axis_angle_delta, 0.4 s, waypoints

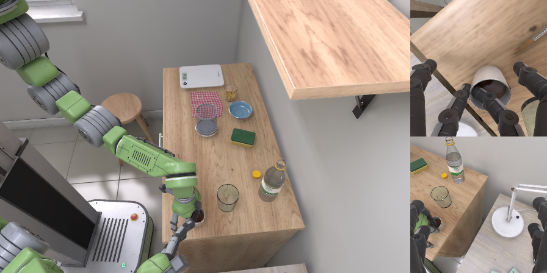R 585 -256 323, 61 47 -63, 62 -78 2, 126, tips 18 -74 147, 18 74 147, -18 74 147, -18 -74 147. L 521 -70 44, 3 -6 -100, 44 90 -4, 95, tips 18 50 151, 18 -60 152, -18 -16 157, -18 -2 148. Camera 591 -349 852, -3 60 -80, 100 5 0

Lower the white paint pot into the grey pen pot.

right position: 0.1 -0.1 -0.1
left position: 0.0 0.6 2.7; rotation: 0.97 -0.21 0.08 0.5; thumb: 0.0 0.0 0.0; index: 0.0 0.0 0.0; middle: 0.0 0.9 -0.2; ring: 0.0 -0.5 -0.3
